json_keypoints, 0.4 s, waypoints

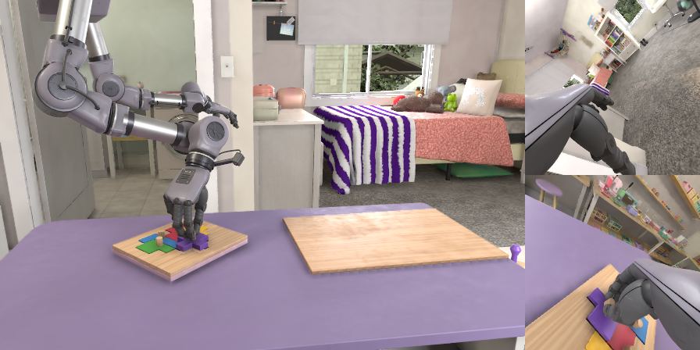R 151 -456 52, -1 1 -100, -78 -63 0, 7, tips 15 36 124, 21 58 125, 5 57 125, -12 43 56, -28 40 51. L 548 341 126, 23 27 -94, -96 -12 -26, 96, tips 15 12 123, 26 -105 124, 5 -106 125, -16 -106 122, -40 -102 103. Base. Camera -95 -1271 413, 44 86 -27, 89 -46 -1
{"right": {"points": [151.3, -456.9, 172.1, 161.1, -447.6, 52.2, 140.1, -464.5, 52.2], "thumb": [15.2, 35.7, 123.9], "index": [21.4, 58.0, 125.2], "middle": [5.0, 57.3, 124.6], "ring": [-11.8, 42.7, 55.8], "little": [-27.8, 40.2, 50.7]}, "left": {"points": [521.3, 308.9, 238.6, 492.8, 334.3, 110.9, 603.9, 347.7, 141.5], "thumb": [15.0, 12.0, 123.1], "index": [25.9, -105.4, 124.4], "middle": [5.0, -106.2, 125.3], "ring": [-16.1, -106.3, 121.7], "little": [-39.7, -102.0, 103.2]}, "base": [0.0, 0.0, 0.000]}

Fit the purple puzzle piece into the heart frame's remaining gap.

{"right": {"points": [150.6, -455.7, 161.9, 158.1, -449.8, 41.8, 142.5, -462.3, 41.9], "thumb": [16.3, 43.2, 121.8], "index": [21.4, 52.5, 123.5], "middle": [5.0, 54.6, 123.6], "ring": [-11.5, 41.9, 56.4], "little": [-27.5, 40.0, 51.2]}, "left": {"points": [521.8, 309.0, 239.2, 493.2, 334.1, 111.4, 604.3, 347.6, 141.9]}, "base": [0.1, -0.5, 0.000]}
